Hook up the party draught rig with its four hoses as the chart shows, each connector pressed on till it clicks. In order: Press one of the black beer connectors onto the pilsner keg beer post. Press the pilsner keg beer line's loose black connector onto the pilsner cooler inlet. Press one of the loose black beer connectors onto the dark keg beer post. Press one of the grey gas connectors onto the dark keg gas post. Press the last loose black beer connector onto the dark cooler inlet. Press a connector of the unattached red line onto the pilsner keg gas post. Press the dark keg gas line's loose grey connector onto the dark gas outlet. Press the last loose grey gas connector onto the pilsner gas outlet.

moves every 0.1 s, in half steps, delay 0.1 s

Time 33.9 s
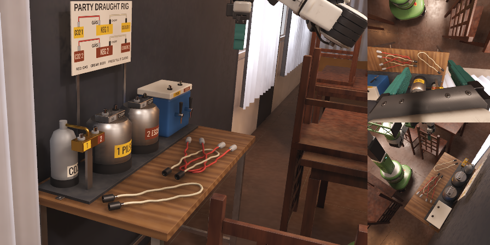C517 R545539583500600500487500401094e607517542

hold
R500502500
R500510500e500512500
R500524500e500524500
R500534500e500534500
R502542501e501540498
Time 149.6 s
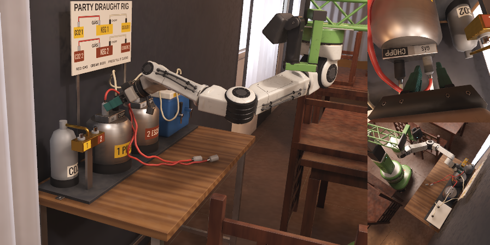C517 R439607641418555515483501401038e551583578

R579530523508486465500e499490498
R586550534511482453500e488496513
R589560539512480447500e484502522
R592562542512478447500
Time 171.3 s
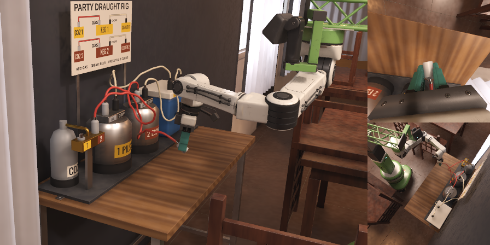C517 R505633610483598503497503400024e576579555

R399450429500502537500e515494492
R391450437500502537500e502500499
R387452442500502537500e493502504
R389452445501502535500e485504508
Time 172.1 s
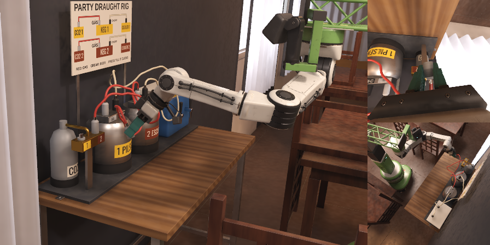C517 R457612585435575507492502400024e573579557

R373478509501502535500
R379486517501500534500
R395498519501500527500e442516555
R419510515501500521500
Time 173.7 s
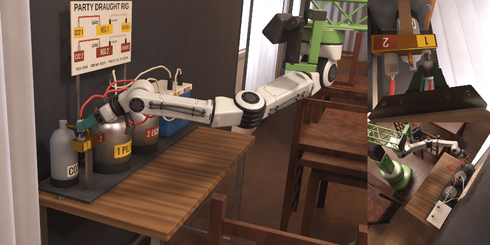C517 R423611588416554508490500400024e555585574

R502510501
R501510498
R500510500
R502508501
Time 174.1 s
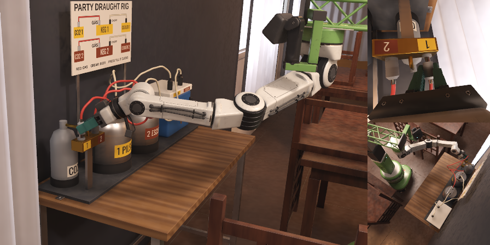C517 R423613588416553508490500400024e555586574

R502508501
R502512501
R504516501
R504514501
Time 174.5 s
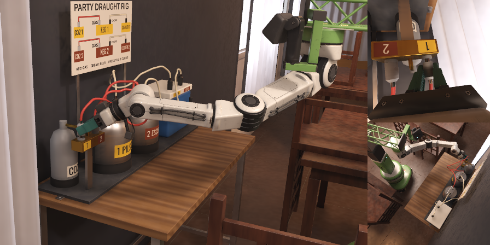C517 R423614588415553508490500400024e555587575

R504518501
R504518501
R506522502
R506526502
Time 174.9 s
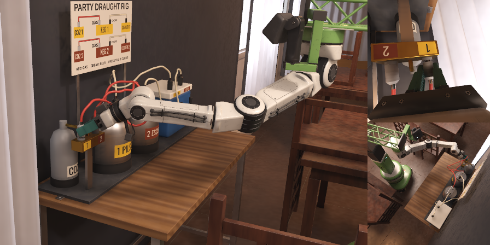C517 R423615588415552508490500400024e555588575

R506530502
R506532502
R506532502
R506536502
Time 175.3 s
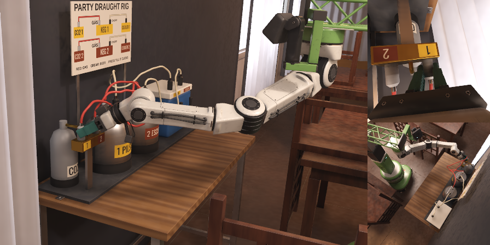C517 R423616588414551508490500400024e556589575

hold
R506534502
R506530502
R504524501
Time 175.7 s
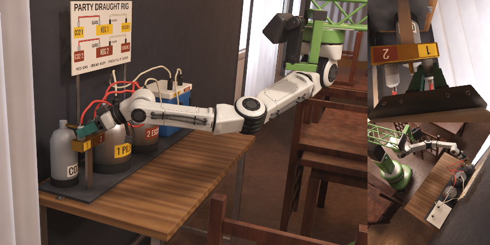C517 R423616588414550508490500400024e556590575

R504520501
R504514501
R504510501
R504504501
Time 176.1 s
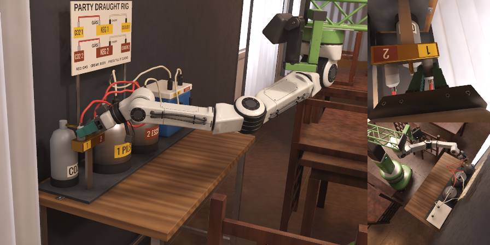C517 R423616588415552508490500400024e555589575

R502500501e499486498
R502494501
R502492501
hold
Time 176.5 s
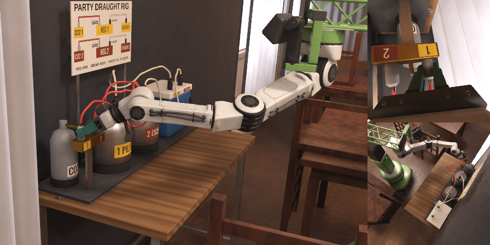C517 R423616588416554508490500400024e555587575

hold
R502498501
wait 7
R500498500500500500514
hold
hold
hold
hold
hold
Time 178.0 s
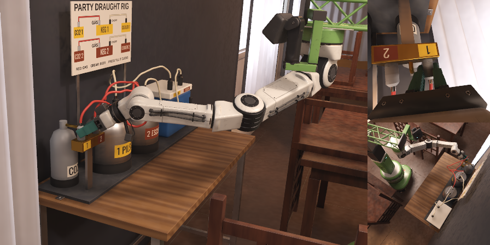C517 R423616588416553508490500400026e555587575

hold
hold
R504498501
R516488500
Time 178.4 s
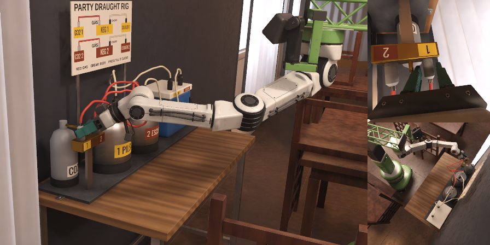C517 R423616588416553508490500400038e555587575

R530476498
R547464494
R561456496
R572444493e559480443
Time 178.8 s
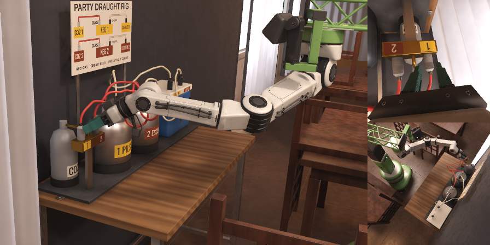C517 R432609587416553508491500400038e563586567

R579436492
R585430492
R586428494500500500540
R585428494500500500540e563472457
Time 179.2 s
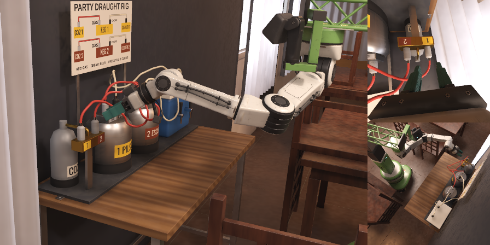C517 R450595586416553508491500400038e576582556

R578432494501502498540e557470464
R562446494501502498540e544478475
R540466496500500500540e529486485
R519484499500500500540e515490492
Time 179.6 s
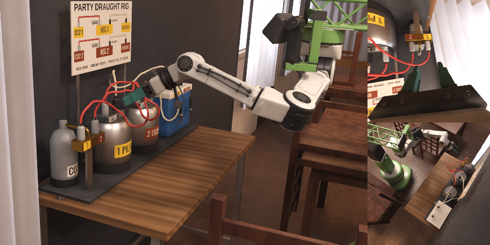C517 R463585584416553508491500400053e586577550

R506492500500500500540
R500498500500500500532
hold
hold
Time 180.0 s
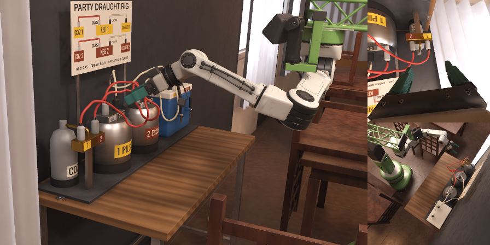C517 R463584584416553508491500400089e586576549

hold
hold
hold
hold
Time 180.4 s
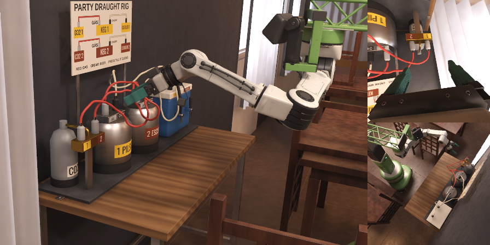C517 R463584584416553508491500400094e586576549

hold
hold
hold
hold
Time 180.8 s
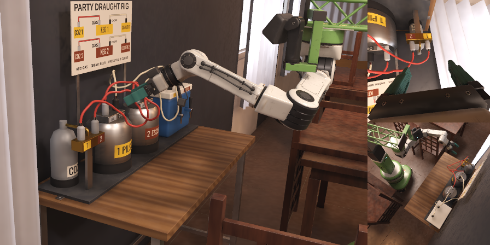C517 R463584584416553508491500400094e586576549

done
